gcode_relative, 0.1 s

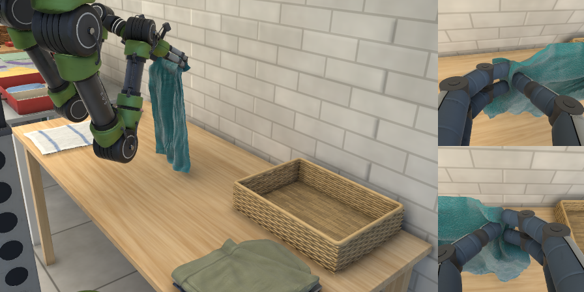R 532 -17 437, 84 -5 -54, 3 -99 13, 0, tips 0 -18 143, 12 -2 145, -12 -2 143. L 529 154 438, 76 -21 -61, -24 -97 5, 0, tips 0 9 145, 12 -8 146, -12 -8 147. Base. Camera -271 -1253 777, 56 72 -41, 79 -61 2

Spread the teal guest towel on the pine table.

T1 G91 G1 X0.1 Y-0.5 Z-0.1
T2 G91 G1 X0.1 Y-0.5 Z0.0 A0.0 B0.0 C0.0 S0.0
M100 (base) -8.8 -19.9 0.0
